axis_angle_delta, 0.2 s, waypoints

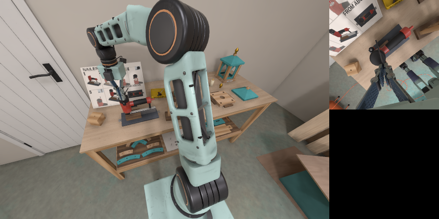R 517 197 230, 0 0 -100, -42 -91 0, 3. Base. Camera -3 111 619, 66 -20 -72, -30 -96 0

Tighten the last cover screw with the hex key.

position: 0.1 0.2 0.0; rotation: 0.02 -0.01 1.00 27.0; gripper: 0.0
base: 0.0 0.0 0.0
